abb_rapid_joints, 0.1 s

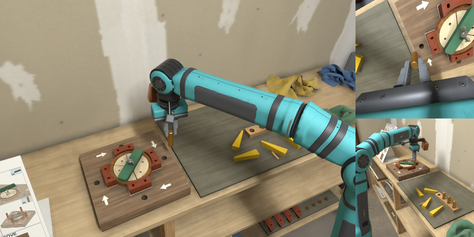R joints -49 5 87 0 88 40, 483 489 1029, 0 0 -100, -16 99 -1, 18. Camera -212 538 1710, 74 -8 -67, -11 -99 -1
MoveAbsJ [-49.3,4.6,87.3,-0.4,87.9,39.8], vmax, fine, tool0;
g_MoveTo 17.9;

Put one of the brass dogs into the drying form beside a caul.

MoveAbsJ [-51.1,6.0,88.4,-0.1,85.3,41.7], vmax, fine, tool0;
g_MoveTo 0.3;
